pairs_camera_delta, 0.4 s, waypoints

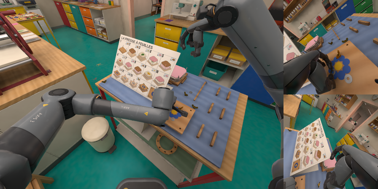R 195 -175 446, -1 68 73, -18 -72 67, 25, tips 17 18 107, 27 75 109, 6 44 75, -13 40 67. L 143 83 582, 1 68 73, -49 64 -59, 5, tips 17 -29 108, 25 -57 109, 6 -45 63, -14 -42 56. Base. Head 0 47. Camera 521, 0 -68 -73

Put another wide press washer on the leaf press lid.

R: position x=+1 y=+0 z=+0 rotation rx=+0.1 ry=+0.7 rz=+0.5 grip=+1 thumb thumb_x=+0 thumb_y=+0 thumb_z=+0 index index_x=+0 index_y=+0 index_z=+0 middle middle_x=+0 middle_y=+0 middle_z=+0 ring ring_x=+0 ring_y=+0 ring_z=-1 | L: position x=+0 y=+3 z=+4 rotation rx=+0.2 ry=+0.1 rz=-0.5 grip=-5 thumb thumb_x=+1 thumb_y=-5 thumb_z=-3 index index_x=+0 index_y=+5 index_z=-2 middle middle_x=+0 middle_y=+0 middle_z=+0 ring ring_x=+0 ring_y=+1 ring_z=+1 | base forward=+0 left=+0 turn_left=-0.1 | head pan=+0.1 tilt=+0.0
